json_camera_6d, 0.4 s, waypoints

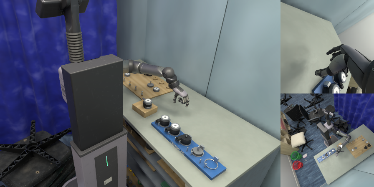R 240 59 1217, -4 86 51, 85 30 -44, 42, tips 13 2 105, 13 76 105, 5 36 62, -8 34 55. Base. Camera 763, 4 -86 -51
{"arm": {"position": [0.240, 0.059, 1.217], "rotation": [0.532, -0.414, 0.739, 0.846, 0.300, -0.441], "gripper": 0.042, "thumb": [0.013, 0.002, 0.105], "index": [0.013, 0.076, 0.105], "middle": [0.005, 0.036, 0.062], "ring": [-0.008, 0.034, 0.055]}, "base": [0.000, 0.000, 0.000]}

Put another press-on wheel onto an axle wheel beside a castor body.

{"arm": {"position": [0.264, -0.025, 1.362], "rotation": [0.120, -0.506, 0.854, 0.992, 0.092, -0.085], "gripper": 0.042, "thumb": [0.012, 0.002, 0.105], "index": [0.013, 0.076, 0.105], "middle": [0.005, 0.036, 0.062], "ring": [-0.008, 0.034, 0.055]}, "base": [0.000, 0.000, 0.000]}
